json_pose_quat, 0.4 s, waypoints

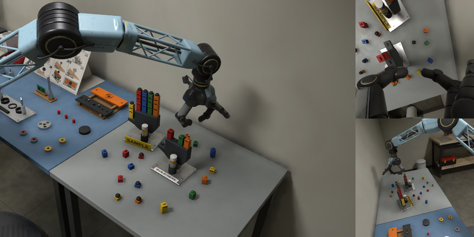R 886 -115 187, 2 11 -99, 98 20 4, 29, tips 0 -27 158, 30 124 157, 0 25 160, -30 124 157. Base. Camera 399 -1164 1022, 30 76 -58, 94 -32 7
{"arm": {"position": [0.886, -0.115, 0.187], "rotation": [0.027, -0.630, -0.775, -0.046], "gripper": 0.029, "thumb": [0.000, -0.027, 0.158], "index": [0.030, 0.124, 0.157], "middle": [0.000, 0.025, 0.160], "ring": [-0.030, 0.124, 0.157]}, "base": [0.000, 0.000, 0.000]}

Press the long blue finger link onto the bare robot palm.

{"arm": {"position": [0.969, -0.119, 0.144], "rotation": [-0.012, -0.758, -0.652, -0.021], "index": [0.030, 0.124, 0.158], "ring": [-0.030, 0.125, 0.157]}}
